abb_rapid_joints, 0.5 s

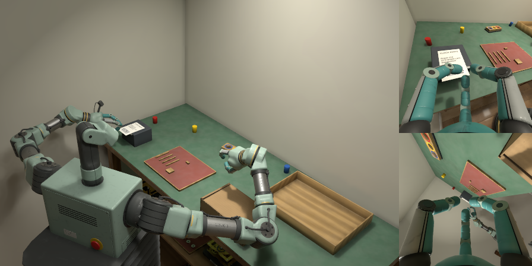R joints 53 57 -26 105 -111 84 38, 558 -259 984, 50 65 -57, -84 52 -15, 21, tips 0 -20 144, 15 9 143, -15 9 143. L joints 69 61 -66 72 -60 51 -127, 667 352 929, 64 -67 -38, -40 -71 58, 17, tips 0 18 144, 14 -8 143, -13 -8 143. Torso joints 253. Base. Camera -836 -751 2016, 78 35 -52, 42 -91 2
T_ROB_R: MoveAbsJ [52.6,57.1,-26.2,105.4,-111.0,84.4,38.4], vmax, fine, tool0;
T_ROB_R: g_MoveTo 20.7;
T_ROB_R: Set_thumb [0.0,-20.3,144.1];
T_ROB_R: Set_index [14.7,8.7,143.5];
T_ROB_R: Set_middle [-15.3,8.9,143.4];
T_ROB_L: MoveAbsJ [69.2,60.8,-66.3,71.5,-59.8,51.5,-127.0], vmax, fine, tool0;
T_ROB_L: g_MoveTo 16.9;
T_ROB_L: Set_thumb [0.0,18.5,143.7];
T_ROB_L: Set_index [13.6,-8.0,142.9];
T_ROB_L: Set_middle [-13.0,-7.8,143.1];
Set_torso [253.3];
Set_base [0.0,0.0,0.0];

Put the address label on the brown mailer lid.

T_ROB_R: g_MoveTo 9.2;
T_ROB_R: Set_thumb [0.0,-17.3,144.9];
T_ROB_R: Set_index [11.2,6.9,143.7];
T_ROB_R: Set_middle [-11.7,6.9,143.6];
T_ROB_L: MoveAbsJ [64.7,57.8,-63.9,63.4,-57.1,54.4,-136.7], vmax, fine, tool0;
T_ROB_L: g_MoveTo 22.6;
T_ROB_L: Set_thumb [0.0,19.8,145.8];
T_ROB_L: Set_index [15.9,-9.6,145.8];
T_ROB_L: Set_middle [-15.4,-9.4,146.0];
Set_base [-0.1,0.1,0.0];
